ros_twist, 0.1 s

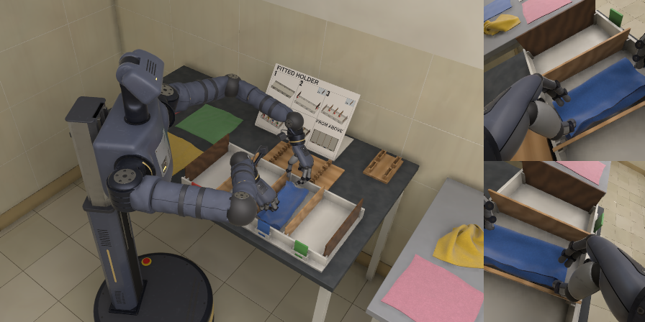R 471 48 83, 2 32 -95, 81 -56 -17, 32, tips 15 23 124, 24 70 125, 6 70 126, -10 40 66, -21 39 60. L 569 191 82, -30 -14 -94, -81 56 17, 31, tips 15 -24 124, 24 -70 125, 6 -70 126, -10 -40 66, -21 -39 59. Base. Camera 465 -1163 1336, -6 75 -66, 100 9 2

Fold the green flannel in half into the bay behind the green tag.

right_twist: {linear: {x: 0.001, y: 0.000, z: 0.069}, angular: {x: 0.00, y: 0.00, z: 0.00}}
right_gripper: {position: 0.032}
right_thumb: {thumb_x: 0.000, thumb_y: 0.000, thumb_z: 0.000}
right_index: {index_x: 0.000, index_y: 0.000, index_z: 0.000}
right_middle: {middle_x: 0.000, middle_y: 0.000, middle_z: 0.000}
right_ring: {ring_x: 0.000, ring_y: 0.000, ring_z: 0.000}
right_little: {little_x: 0.000, little_y: 0.000, little_z: 0.000}
left_twist: {linear: {x: 0.001, y: 0.000, z: 0.050}, angular: {x: 0.00, y: 0.00, z: 0.00}}
left_gripper: {position: 0.032}
left_thumb: {thumb_x: 0.000, thumb_y: 0.000, thumb_z: 0.000}
left_index: {index_x: 0.000, index_y: 0.000, index_z: 0.000}
left_middle: {middle_x: 0.000, middle_y: 0.000, middle_z: 0.000}
left_ring: {ring_x: 0.000, ring_y: 0.000, ring_z: 0.000}
left_little: {little_x: 0.000, little_y: 0.000, little_z: 0.000}
cmd_vel: {linear: {x: 0.000, y: 0.000}, angular: {z: 0.00}}
